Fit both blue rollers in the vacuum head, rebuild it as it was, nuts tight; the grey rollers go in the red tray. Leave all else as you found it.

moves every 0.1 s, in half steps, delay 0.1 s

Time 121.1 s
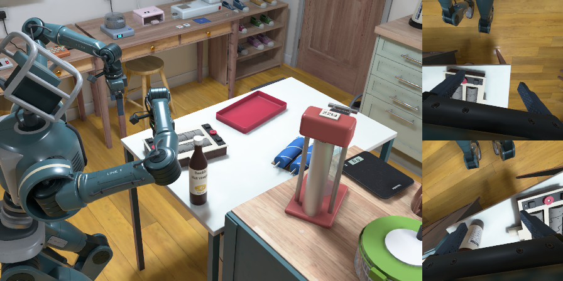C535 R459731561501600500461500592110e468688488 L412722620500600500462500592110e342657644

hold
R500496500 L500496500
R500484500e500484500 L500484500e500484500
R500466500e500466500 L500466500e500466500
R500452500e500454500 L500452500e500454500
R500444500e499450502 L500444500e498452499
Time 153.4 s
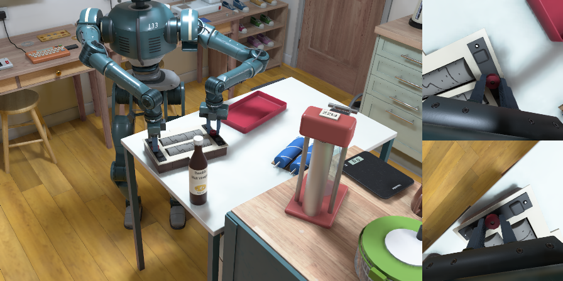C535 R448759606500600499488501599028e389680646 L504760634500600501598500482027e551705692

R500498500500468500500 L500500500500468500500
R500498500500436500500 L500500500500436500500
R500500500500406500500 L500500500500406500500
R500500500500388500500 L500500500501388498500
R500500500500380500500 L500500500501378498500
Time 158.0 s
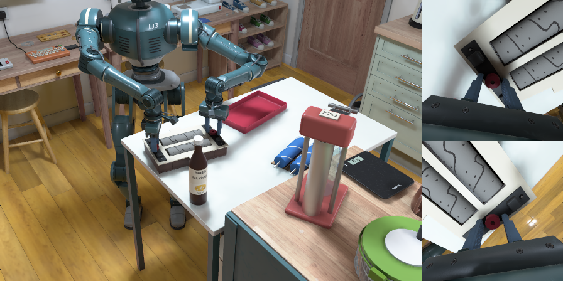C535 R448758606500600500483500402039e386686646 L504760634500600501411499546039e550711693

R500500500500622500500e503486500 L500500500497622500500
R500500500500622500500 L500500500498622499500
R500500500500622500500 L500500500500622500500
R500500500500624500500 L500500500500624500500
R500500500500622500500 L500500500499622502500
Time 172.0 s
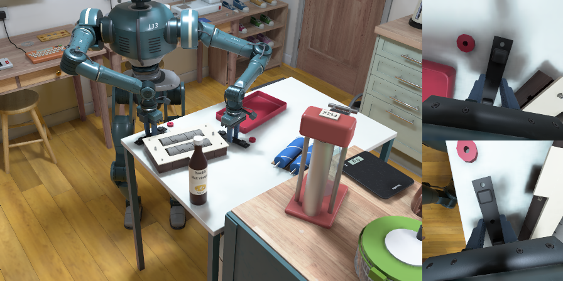C535 R439771645500600499575499434030e370686643 L525773640500600500434501425030e556704707

R500512500 L500514500
hold
hold
R500502500501500498513 L500502500500498500513
hold
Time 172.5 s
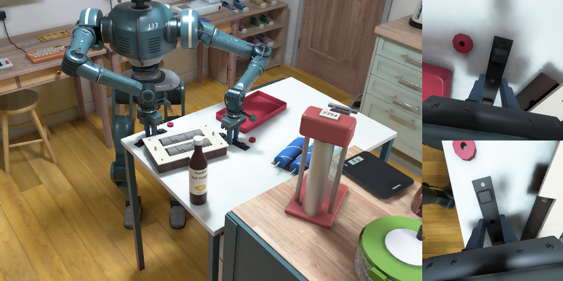C535 R439774645500600499575499434030e370688644 L525775640500600500434500425031e556706707

hold
hold
R500492500502500501522 L502496501
R500480500 L502484501
R500456500 L500464500
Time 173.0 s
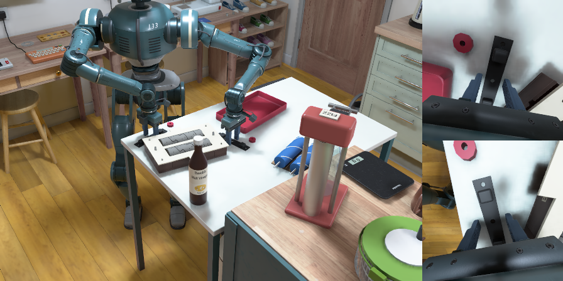C535 R439773645500600500575500434057e370688643 L525775640500600501435500424043e556706707

R500432500 L500442500
R503412500500496500500 L499422502
R511400498500488500500 L499404502
R526410498500466500500 L503398502500502500500
R548436497500438500500 L514404508
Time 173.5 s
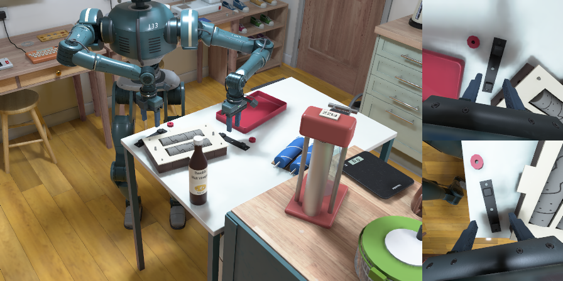C535 R440752645500600500579500439065e368678644 L525756640500600500435500424043e557699708

R566466497500416500500 L521430512
R576486497500404500500 L525460513
R576502497500402500500 L520484509
R574510496498404499500
R558516497498422499500
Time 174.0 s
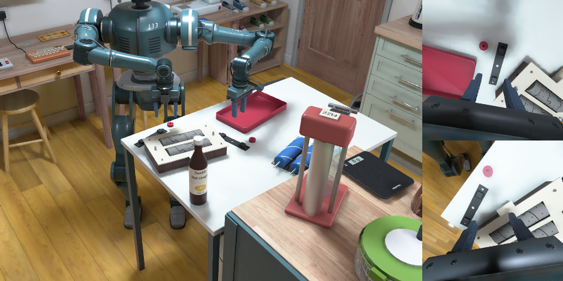C535 R458746644500600500599500513065e382677645 L530743643500600500434500425043e559691712

R534524500500452500500
R516522499500478500500
hold
hold
hold
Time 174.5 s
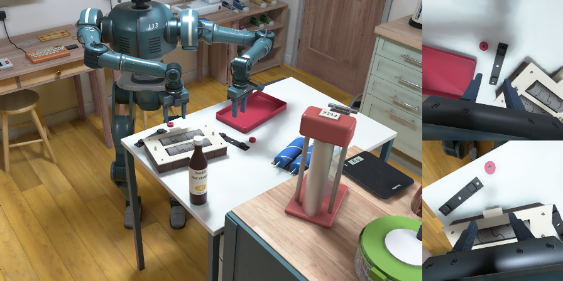C535 R465750644500600500590500543065e391681647 L530743643500600500434500425043e559691712

hold
R500514500498500499500
R500532500
R500548500
R500554500501498498500
R500548500
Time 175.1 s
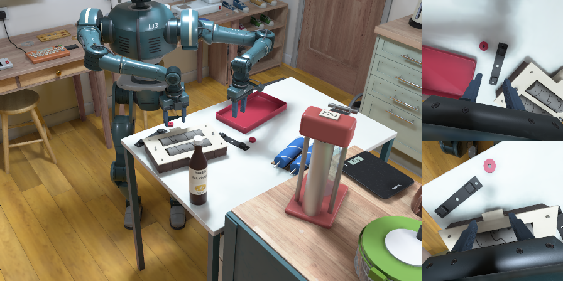C535 R465756644500600499590500543065e391684647 L530743643500600500434500425043e559691712

R499538502500500500500
R500522500
hold
hold
R499500502500500500460
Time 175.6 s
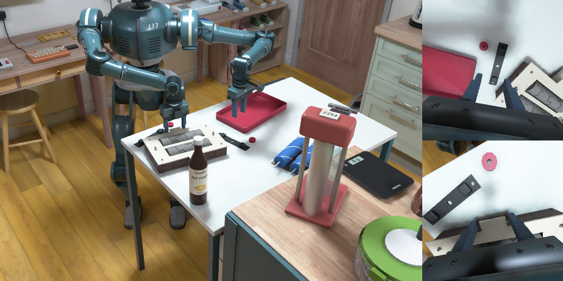C535 R465764644501600500590500543065e392689647 L530743643500600500434500425043e559691712

R500500500500500500460
R500500500500500500460
R500500500500500500460
R500500500500500500490
R500500500500500500490
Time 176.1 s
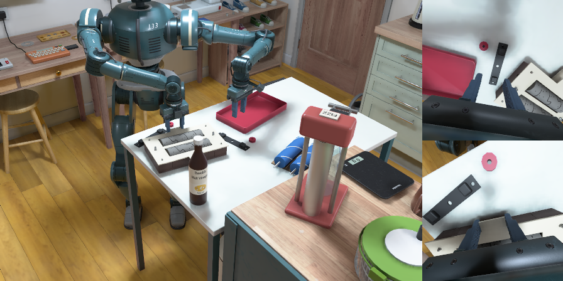C535 R465764644501600500590500543049e392689647 L530743643500600500434500425043e559691712

R500500500500500500490
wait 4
R500492500
R500482500
R501472498
R501468498
R500470500
R500476500
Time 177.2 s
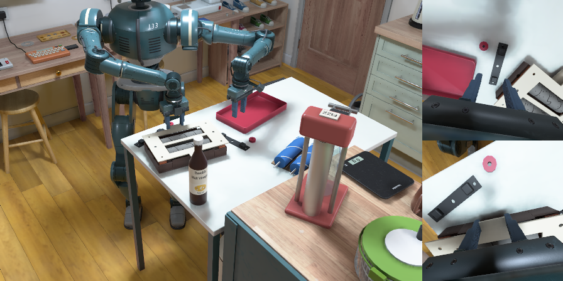C535 R465759644500600500590500544049e391687647 L530743643500600500434500425043e559691712

R500486500498500499500
hold
hold
hold
R495484497 L486504495500506500500
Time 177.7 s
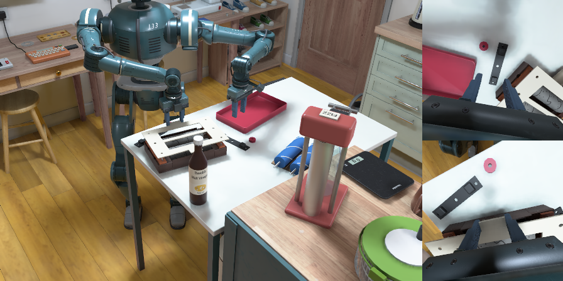C535 R464756644501600500590500544049e391685647 L530743643500600500434500425043e559691712

R486470492498502499500e483472496 L468508490500514500500
R456464476498506499500 L439514479500528500500
R426472460500510500500 L415520472500540500500
R404484449500512500500 L404526466500544500500
R396494446499512502500 L408530467500542500500
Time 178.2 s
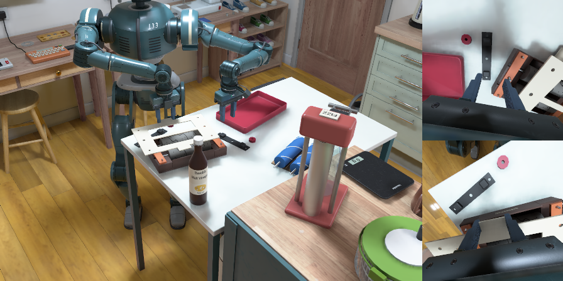C535 R453749638501600500592499539049e382679645 L516746638500600500419500441043e556701703

R396498446499512502500 L437532478500528500500
R396500446500514500500 L468530490500514500500
R396500446498514499500 L491520496500506500500
R398500447497512500500 L498508499
R396500446499512502500
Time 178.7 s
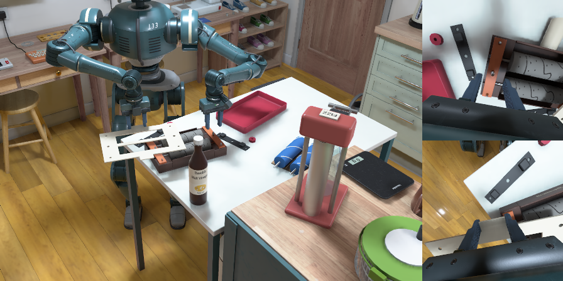C535 R426749624501600499596499528049e357678644 L504753634500600501410501457043e549712693

R394500445499514502500
R396500446500514500500
R396500446498514499500
R396500446497514500500e444498524
R396500446499512502500e456496520
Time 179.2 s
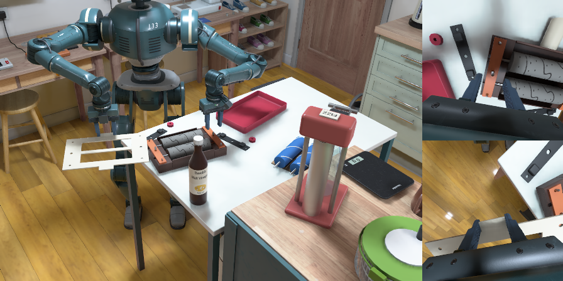C535 R398749610501600499599499516049e337679650 L504753634500600501410500457043e549712693

R399498446499512502500
R404498449497512500500
R426500462497510500500
R451500475
R479500488499502502500 L500500500
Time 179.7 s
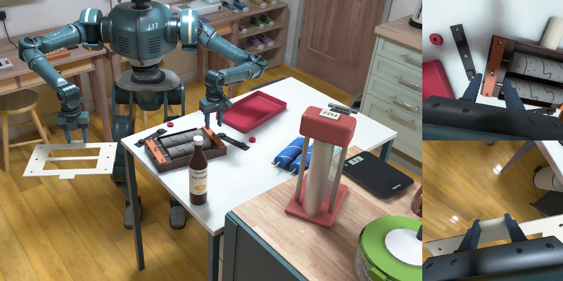C535 R375749598501600499600499506049e327679655 L504753634500600500410500457043e549712693

R493498495
hold
hold
L499512502
L499526502
L499540502500498500500
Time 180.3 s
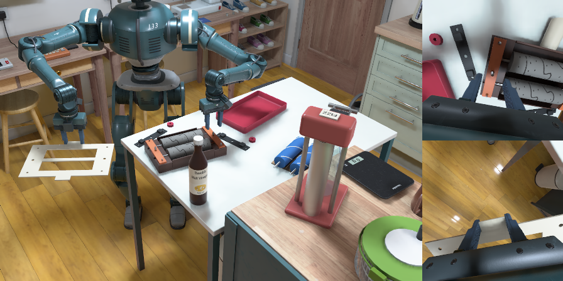C535 R373749597500600499600500506049e327680655 L504753634500600500410500457043e549712693

L500546500
L500542500
L500532500
L500518500
hold
